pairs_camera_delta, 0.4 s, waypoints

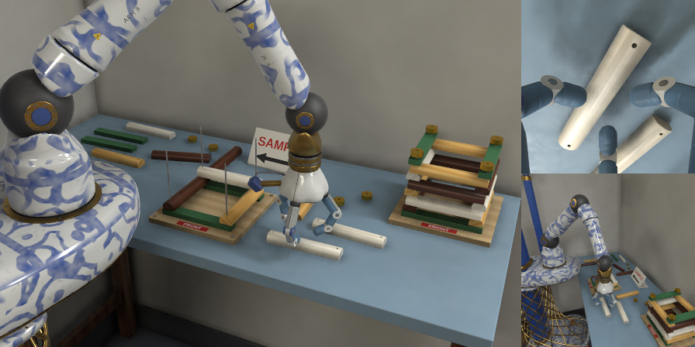R 79 118 1169, -1 89 46, 43 -41 80, 43, tips 0 -29 132, 26 15 133, -26 15 133. Base. Camera 1463, 0 -89 -46

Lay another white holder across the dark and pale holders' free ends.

position x=+6 y=+22 z=+7 rotation rx=+0.0 ry=+0.1 rz=+0.0 grip=+1 index index_x=+0 index_y=+0 index_z=+0 middle middle_x=+0 middle_y=+0 middle_z=+0 | base forward=+0 left=+0 turn_left=+0.0
